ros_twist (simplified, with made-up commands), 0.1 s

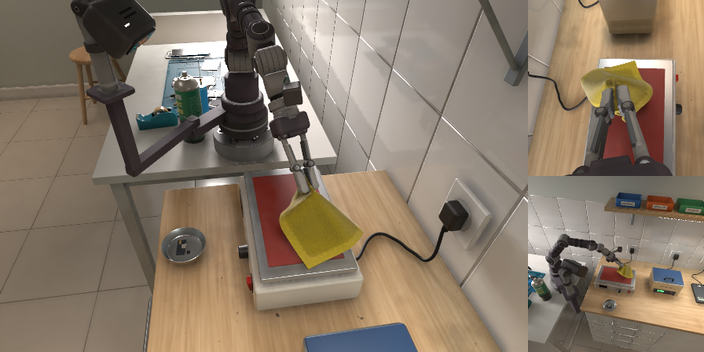R 344 -259 176, 60 -32 -73, -46 -89 0, 4. Camera 528 -617 526, -45 61 -65, 80 60 0

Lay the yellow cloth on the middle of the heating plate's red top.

twist: {linear: {x: -0.109, y: 0.058, z: -0.133}, angular: {x: 0.18, y: 0.34, z: -0.01}}
gripper: {position: 0.000}
